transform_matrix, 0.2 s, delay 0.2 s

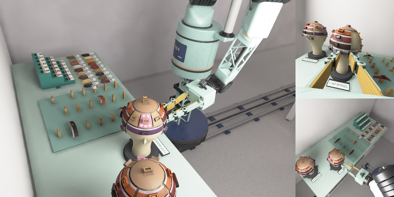R 564 491 174, 98 9 -20, 10 -100 0, 38. Camera 1040 1067 788, -44 -68 -59, -87 49 8
matrix: 0.194 0.096 0.976 0.564 0.021 -0.995 0.094 0.491 0.981 0.003 -0.195 0.174; gripper: 0.038

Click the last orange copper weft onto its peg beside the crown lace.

matrix: 0.221 0.096 0.971 0.549 0.020 -0.995 0.094 0.487 0.975 -0.001 -0.222 0.173
